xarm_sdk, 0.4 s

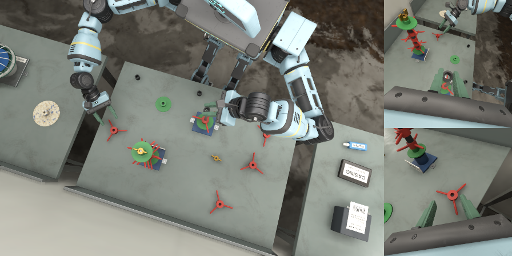R 661 -264 873, 34 61 -72, 87 -50 -1, 57. L 448 120 1112, 23 -66 -71, -95 -32 -1, 23. Camera 686 201 1960, -18 -11 -98, -53 85 0
right.set_servo_cartesian([660.5, -264.5, 872.9, -179.5, -44.0, 59.9])
right.set_gripper_position(441)
left.set_servo_cartesian([448.1, 119.7, 1111.7, -179.3, -44.7, -72.0])
left.set_gripper_position(175)

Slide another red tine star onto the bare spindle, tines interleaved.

right.set_servo_cartesian([673.6, -265.6, 855.2, -179.8, -45.2, 61.4])
left.set_servo_cartesian([430.0, 115.9, 1113.8, -179.6, -44.7, -75.4])
left.set_gripper_position(0)
